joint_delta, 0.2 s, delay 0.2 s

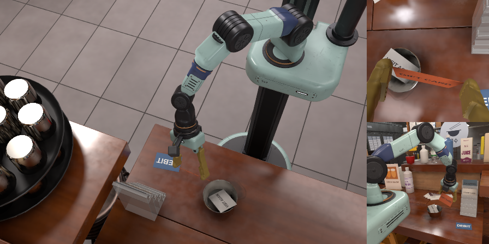R joints 34 56 90 53 33 -64, 432 -136 157, 42 24 -88, -19 -92 -34, 84. Torso joints 913. Camera 824 38 1167, -45 -21 -87, -38 92 -3

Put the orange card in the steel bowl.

R440539510551540589494
